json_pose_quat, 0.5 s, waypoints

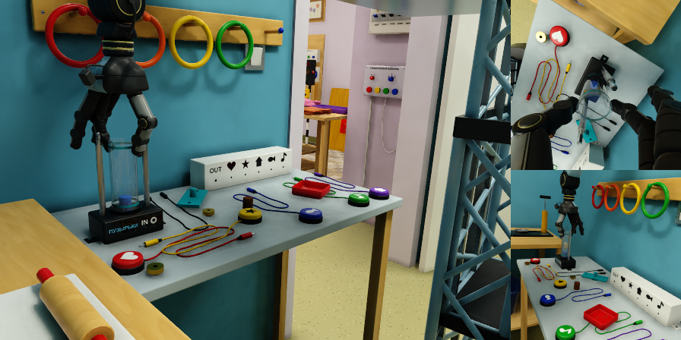R 559 341 197, 3 0 -100, 95 30 3, 50, tips 0 -40 176, 30 95 177, 0 33 178, -30 96 176. Camera -216 812 370, 63 -73 -25, -75 -66 3
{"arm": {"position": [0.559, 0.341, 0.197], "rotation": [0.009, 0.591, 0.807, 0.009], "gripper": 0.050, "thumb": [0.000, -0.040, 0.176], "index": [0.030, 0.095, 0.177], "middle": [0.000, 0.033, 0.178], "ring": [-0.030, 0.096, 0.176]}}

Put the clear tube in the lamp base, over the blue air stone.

{"arm": {"position": [0.559, 0.341, 0.190], "rotation": [0.009, 0.591, 0.807, 0.010], "gripper": 0.036, "thumb": [0.000, -0.039, 0.175], "middle": [0.000, 0.031, 0.178]}}
